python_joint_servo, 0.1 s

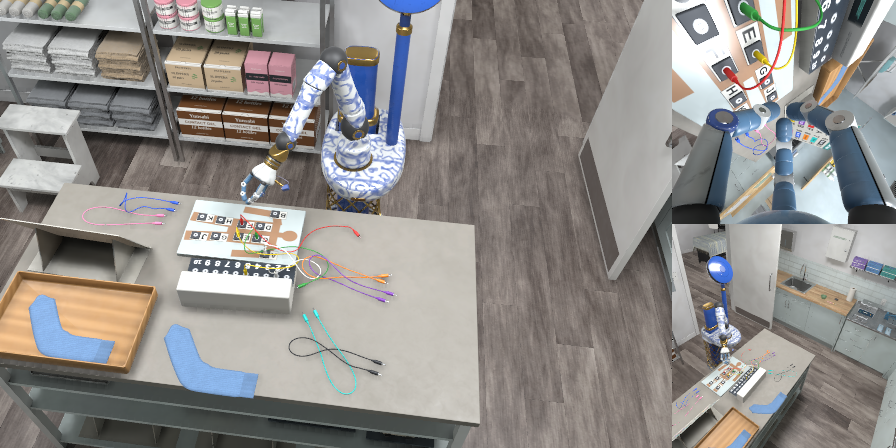R joints 69 10 26 131 13 -9 -15, 428 -351 171, 55 -49 -67, 48 -47 74, 8, tips 0 -13 146, 10 6 145, -9 5 145. Torso joints 531. Base. Camera 1872 105 1796, -64 -6 -76, -11 99 1
arm.servo_j([1.201, 0.182, 0.452, 2.293, 0.226, -0.152, -0.268])
arm.gripper.move(0.008)
arm.move_thumb(0.000, -0.013, 0.146)
arm.move_index(0.010, 0.006, 0.145)
arm.move_middle(-0.009, 0.005, 0.145)
torso.move(0.531)
base.move(0.000, 0.000, 0.000)

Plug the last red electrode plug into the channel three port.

arm.servo_j([1.090, 0.248, 0.411, 2.062, 0.164, 0.161, -0.187])
arm.gripper.move(0.010)
arm.move_thumb(0.000, -0.014, 0.147)
arm.move_index(0.012, 0.007, 0.147)
arm.move_middle(-0.013, 0.007, 0.146)
